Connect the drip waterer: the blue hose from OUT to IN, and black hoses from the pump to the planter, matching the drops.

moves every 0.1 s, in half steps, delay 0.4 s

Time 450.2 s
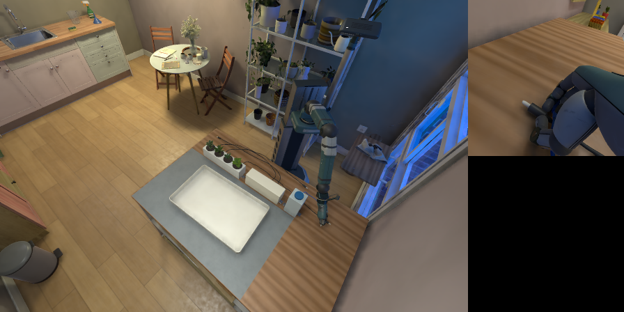C551 R657832382540587473446499416004t517530607i519555608m507545570e649720478

hold
hold
hold
hold
hold
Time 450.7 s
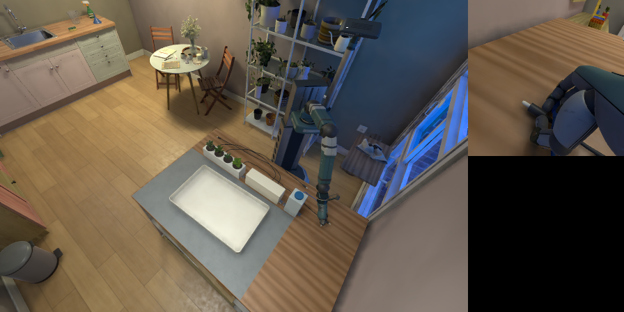C551 R657832382540587473446499416004t517531607i519555608m507545567e649720478

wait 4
R506512500
R506514500
R506516500
R506518500
hold
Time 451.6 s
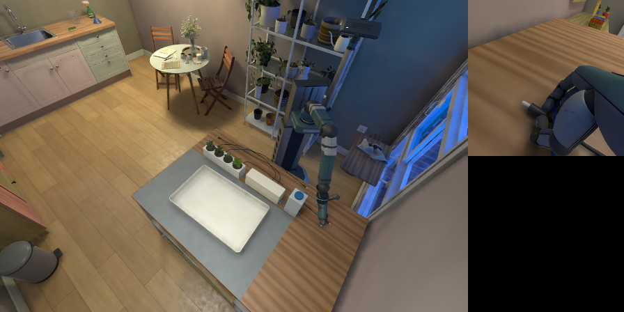C551 R657832382541587473446499416004t517531607i519555608m507545567e649721478

hold
hold
hold
hold
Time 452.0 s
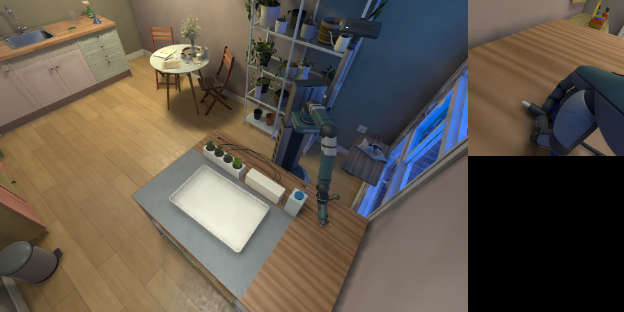C551 R657832382540587473446499416004t518531607i519555608m507545567e649721478

R509510502t500503498i501495498m500500499
R509504502t500504497i501495497m500500498
R516502506m500500497
R524502510502498499500
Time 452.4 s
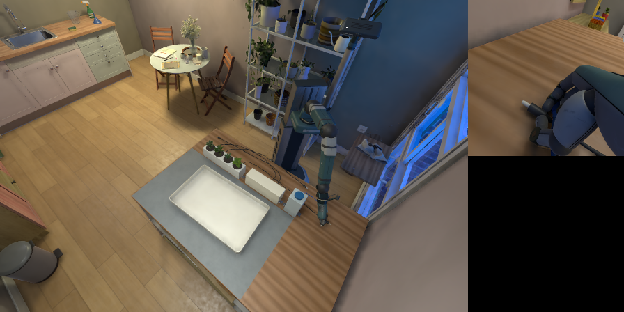C551 R657833382540587473446498416004t518531607i519555608m507545567e649721478

R534500515502496499500m500500498
R542500521502494499500
R547500530500492500500
R548500536500492500500
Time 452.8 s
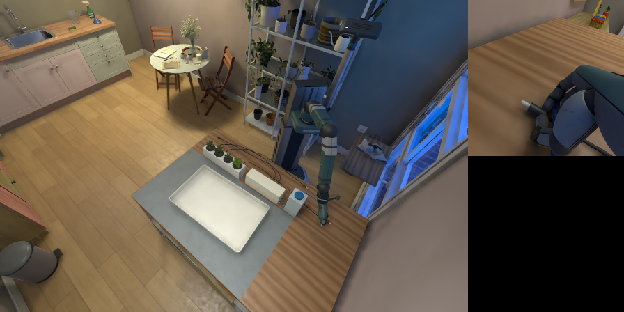C551 R658832383541587474447499416003t518532607i519555609m507545565e649720478

R552500541500492500500
R553500543500492500500
R551500545500492500500
R550502548502492499500
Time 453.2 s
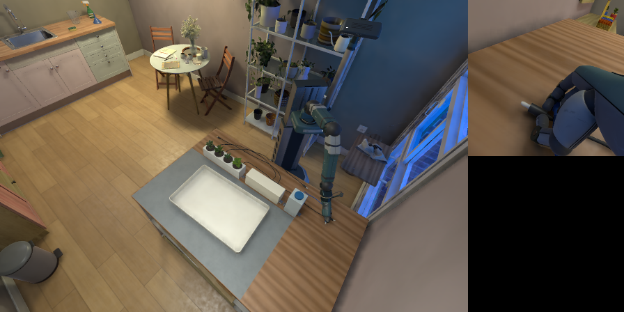C551 R666832388542588476451499413003t518532606i519555609m507545563e653717479

R549502550502492499500
R545500551500492500500
R543500552500490500500
R540500549500492500500
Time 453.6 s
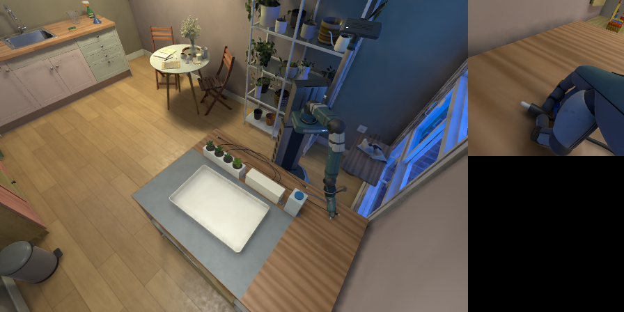C551 R677832397543587479456500410003t518532606i519555609m507545563e658713481

R535502540500494500500
R525502528500494500500
R515500516
hold
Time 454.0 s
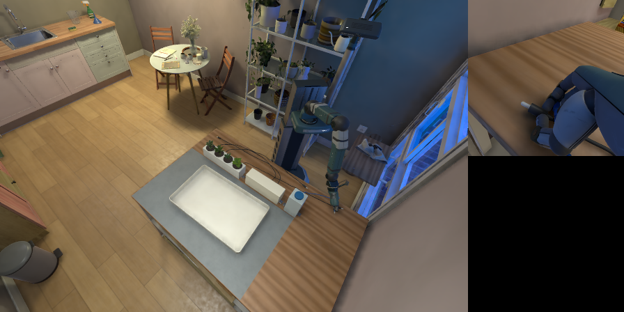C551 R685832409545588481462500407003t518532606i519555609m507545563e663709483

Rt499502498i501493496m500500499
hold
hold
hold
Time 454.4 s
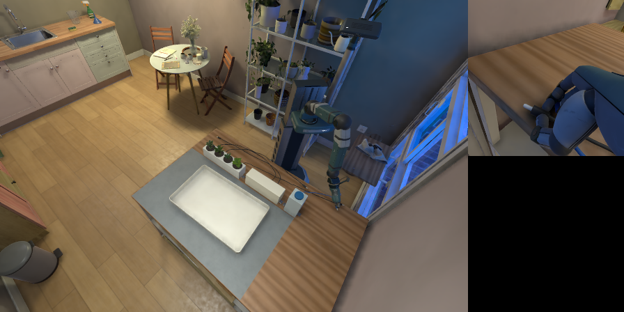C551 R690832414545587483465499406003t518532606i518556609m507545563e665707484

hold
hold
hold
hold
